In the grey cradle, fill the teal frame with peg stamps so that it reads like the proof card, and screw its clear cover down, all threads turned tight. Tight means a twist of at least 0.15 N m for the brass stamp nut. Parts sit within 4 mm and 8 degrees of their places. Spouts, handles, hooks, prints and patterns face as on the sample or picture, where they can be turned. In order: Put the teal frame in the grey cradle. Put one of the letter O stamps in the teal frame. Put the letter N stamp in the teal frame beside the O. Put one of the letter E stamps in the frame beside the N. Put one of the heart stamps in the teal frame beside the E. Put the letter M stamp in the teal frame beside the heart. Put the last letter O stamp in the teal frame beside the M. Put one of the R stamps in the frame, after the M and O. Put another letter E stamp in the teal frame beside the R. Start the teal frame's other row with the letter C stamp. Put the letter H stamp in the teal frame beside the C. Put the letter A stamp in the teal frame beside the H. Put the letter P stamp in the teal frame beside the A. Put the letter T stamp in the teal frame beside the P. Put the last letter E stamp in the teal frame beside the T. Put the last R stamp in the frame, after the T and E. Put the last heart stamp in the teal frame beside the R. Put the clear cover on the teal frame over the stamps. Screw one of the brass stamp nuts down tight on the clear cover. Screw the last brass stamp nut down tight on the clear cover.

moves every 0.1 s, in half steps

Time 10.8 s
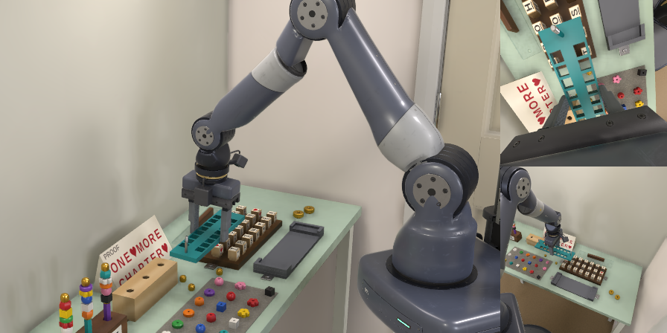C519 R483678649496600504591505459059e532555621

R590508563
R586508561502498500500
R586508563
R586506563502500500500
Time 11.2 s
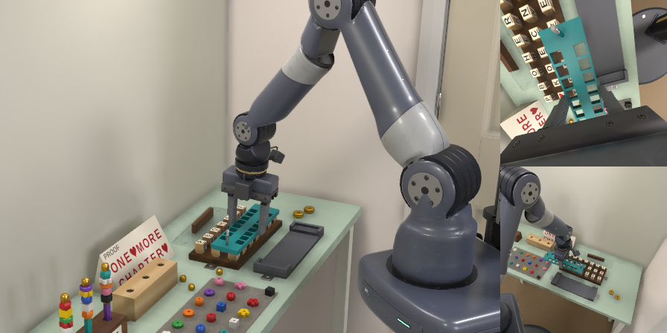C519 R503680663495600504592506460059e541552629

R588508563502500500500
R584510561504500500500
R573516554
R562524542502498500500
